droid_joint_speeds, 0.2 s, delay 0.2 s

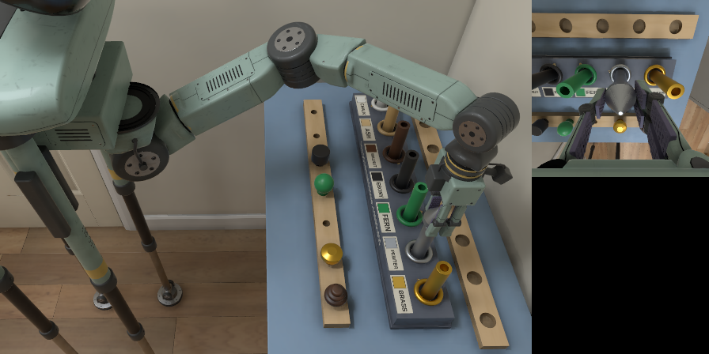R joints -22 113 89 70 68 98 -50, 800 -155 179, 0 0 -100, 0 -100 0, 41. Torso joints 618. Base. Camera 475 -631 901, 1 62 -78, 100 -1 0

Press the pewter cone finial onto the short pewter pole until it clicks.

[0.01, -0.03, 0.02, 0.01, 0.02, -0.03, 0.00, 0.74, -0.001, 0.000, 0.000, 0.00]
